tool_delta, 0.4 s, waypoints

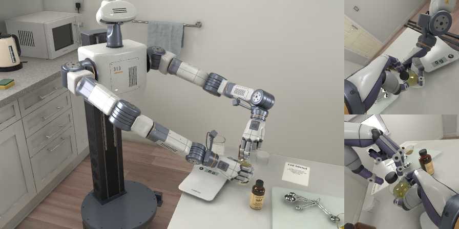R 319 774 1106, 76 43 49, 54 0 -84, 47, tips 15 14 124, 22 74 125, 5 78 125, -12 80 122, -27 75 109. L 314 701 1102, 1 100 0, 44 -1 90, 39, tips 15 -20 124, 24 -74 125, 7 -74 125, -10 -41 64, -22 -39 58. Base. Camera 844, 1 44 90, 100 -2 0

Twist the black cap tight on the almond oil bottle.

R500500500500500500485t503546484i499476494m500487497r500492499l501498500 L502499500500500410500t500500500i500500500m500500500r500501502l501500501 B500500500
